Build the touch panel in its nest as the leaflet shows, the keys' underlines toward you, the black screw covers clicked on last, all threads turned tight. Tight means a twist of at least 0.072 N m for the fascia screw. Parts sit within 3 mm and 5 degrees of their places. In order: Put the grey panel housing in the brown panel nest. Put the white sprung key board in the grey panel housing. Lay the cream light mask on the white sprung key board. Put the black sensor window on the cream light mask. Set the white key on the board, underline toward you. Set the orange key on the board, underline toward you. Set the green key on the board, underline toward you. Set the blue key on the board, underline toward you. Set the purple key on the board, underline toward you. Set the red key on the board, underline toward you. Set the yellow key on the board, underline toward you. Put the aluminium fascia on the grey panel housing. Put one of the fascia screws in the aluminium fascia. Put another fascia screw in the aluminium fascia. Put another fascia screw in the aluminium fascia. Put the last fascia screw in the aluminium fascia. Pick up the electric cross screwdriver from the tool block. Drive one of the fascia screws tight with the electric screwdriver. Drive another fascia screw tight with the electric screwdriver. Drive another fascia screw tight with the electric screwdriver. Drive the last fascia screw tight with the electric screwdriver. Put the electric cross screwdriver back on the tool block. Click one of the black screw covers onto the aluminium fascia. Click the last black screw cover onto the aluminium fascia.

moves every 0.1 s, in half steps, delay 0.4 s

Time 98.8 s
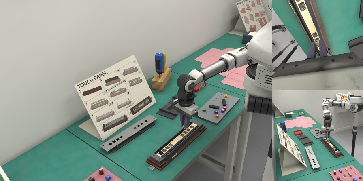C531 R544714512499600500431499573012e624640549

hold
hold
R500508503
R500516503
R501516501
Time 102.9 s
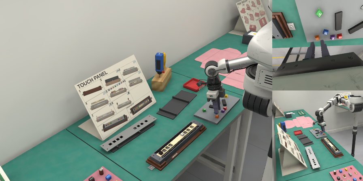C531 R592720548517598490552500586021e664636528

hold
hold
R500500500500498500479
hold
R500500500500500500500
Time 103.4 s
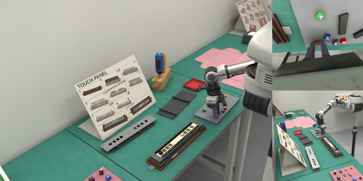C531 R592726548517598490552500586021e664639528

hold
hold
hold
R500496500
R500480500
R497462497500498500500
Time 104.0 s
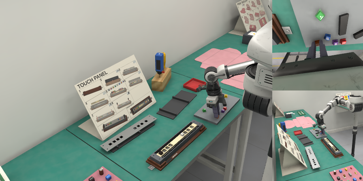C531 R592726548517598490551500586012e664639528

R479454484500484500500
R459456470500464500500
R442464458500444500500
R431472450500428500500
R421480445500416500500
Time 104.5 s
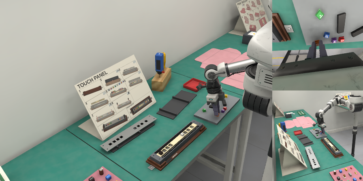C531 R592720547517598490550500587012e663635528

R416488439500410500500
R413496439499408501500e408504548
R414500440499410501500e402510542
R423508446499428501500
R438514454501450501500
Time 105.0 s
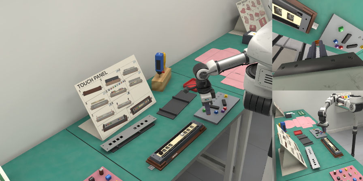C531 R573712534520598503488499599012e646630540

R459518470501472501500
R475518482499488501500
R489516491
R496512498
hold
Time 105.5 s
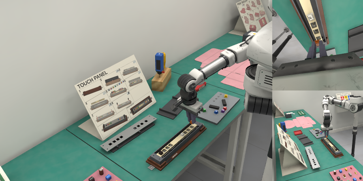C531 R553714520513598515429499571012e623633548

R500502500
hold
hold
R500508497
R500516497
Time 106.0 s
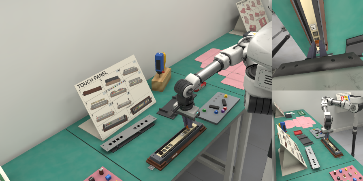C531 R551717519513598514427499569012e621635549

R499518499
R499514501
R500512500
R500510500
hold
hold
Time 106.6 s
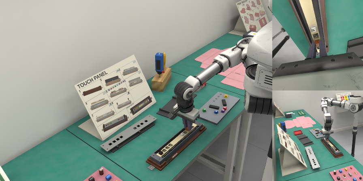C531 R550720518513598514427499569012e620637549

R500502500500500500510
R500502500500500500509
hold
hold
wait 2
R501496501
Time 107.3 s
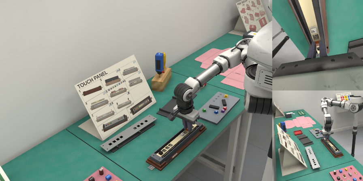C531 R550721518513598514427500569016e619637550

R501484501
R501472504
R512468519500494500500
R524472538499486501500
R536480559494472505500
R546488575490456507500e610490460
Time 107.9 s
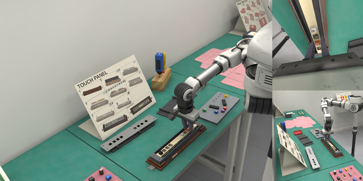C531 R551719518513598514427499569021e620635549

R554496590489442505500e613496451
R559502595486434505500
R560506597486432505500
R560508594487436504500
R554508581490450501500
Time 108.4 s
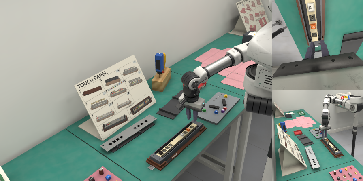C531 R558714531507599512415500552021e638631543

R542506565493466498500
R528504545499482499500
R519502529500494500500
R511500515
hold
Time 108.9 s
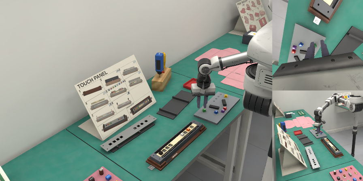C531 R575715557499600501400499495021e659632531

hold
hold
R497520500500498500500
R497538500500496500500
R500542500
R500538500
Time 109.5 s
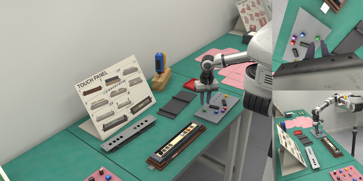C531 R579715562499600500400499490021e660632531

R500528500
R500516500
R500508500
hold
hold
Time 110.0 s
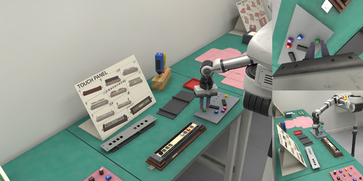C531 R579725562500600500401500488021e659637532

hold
R500500500500500500479
hold
hold
hold
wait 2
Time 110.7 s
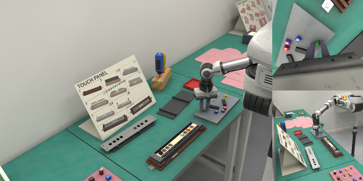C531 R579726563500600500401500488021e659638532

R500488500e503498497
R500470500e506490495
R491458484500502500500
R470454459500508500500
R450458435499518499500
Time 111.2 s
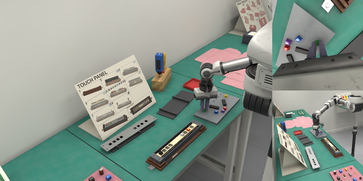C531 R579725563499600500401500488012e659638532

R438468416499528499500
R430478404500538500500
R426486397500542500500
R424492396499544501500e424508541
R423496394499546501500e412514544
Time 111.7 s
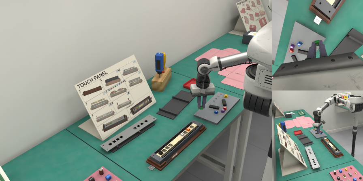C531 R569714550500600500400500501012e655631534

R424496396500546500500
R424496396500546500500
R424500398499542501500
R427504404499538501500
R439508417499530501500
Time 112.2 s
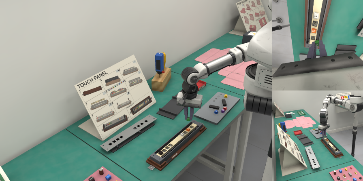C531 R550712524500600501407500538012e638632543

R453514435499520501500
R466516455
R480518472500504500500
R489516485
R495512494
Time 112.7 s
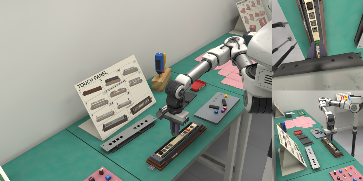C531 R530714497500600500426500567012e600636551

R499508499
hold
hold
hold
R500508500
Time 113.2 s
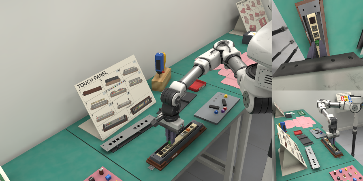C531 R527717493500600500427500569012e594638550

R500516500
R500518500
R500514500
R500512500
R499508499
R499504499
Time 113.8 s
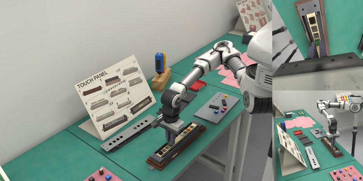C531 R527720493500600500427500569012e593640551

hold
hold
R500502500500500500510
R500502500500500500509
hold
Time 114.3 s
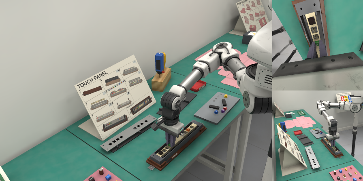C531 R527722493500600500427499569012e593641550

hold
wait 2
R500490500
R500474500e506494500
R514464515500504500500
R541466541500514500500
